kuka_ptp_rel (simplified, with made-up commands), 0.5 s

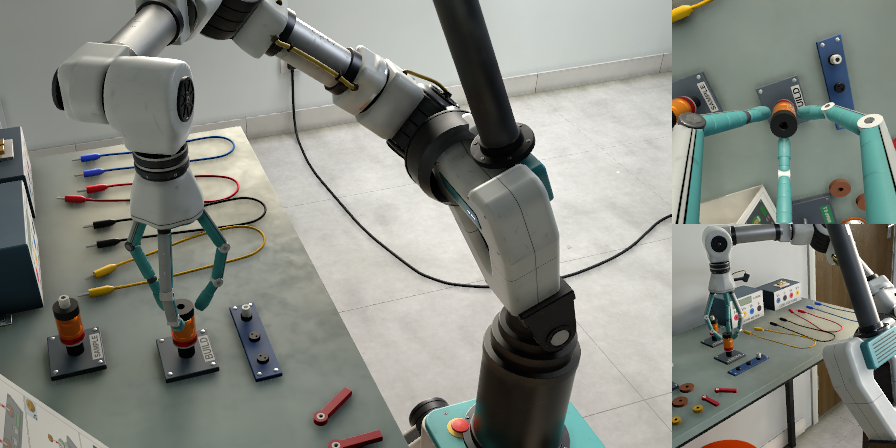R joints 151 13 -108 79 -52 90 109, 586 70 83, 0 0 -100, -66 75 0, 36, tips 0 -24 200, 21 12 199, -21 12 199. Torso joints 93. Camera 668 879 766, -27 -77 -57, -94 33 0

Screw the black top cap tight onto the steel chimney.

PTP_REL {A1 -5.77, A2 0.25, A3 8.51, A4 -0.75, A5 -7.06, A6 5.22, A7 -56.61}
GRIP(36.6)
